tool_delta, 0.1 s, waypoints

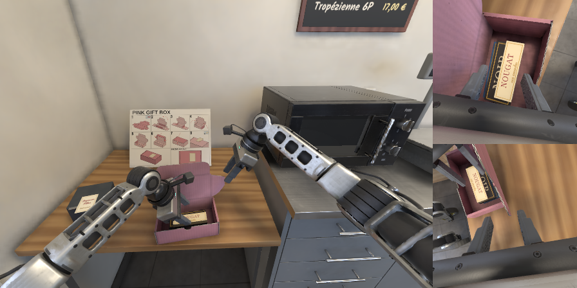R 39 359 482, -50 86 2, -2 -4 100, 41. L -98 453 406, 37 87 32, 18 28 -94, 57. Base. Camera 521, 0 45 89, 100 0 0

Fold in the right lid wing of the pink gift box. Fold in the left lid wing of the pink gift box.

R500500500500499500500 L498499468500500500497 B500500500
